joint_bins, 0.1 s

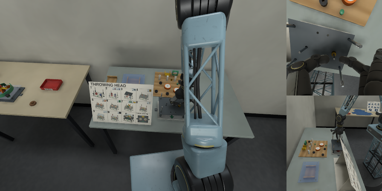R joints -7 33 -26 131 36 22 42, 525 -134 919, 1 -2 -100, -1 -100 2, 26, tips 0 -25 158, 30 124 158, 0 24 160, -30 124 158. Torso joints 569. Base. Camera 15 194 1714, 61 -8 -79, -12 -99 0

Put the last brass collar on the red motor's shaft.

125 125 124 128 125 131 130 45 128 127 128 128 128 128 128 128 128 128 128 128 128 128 128 128
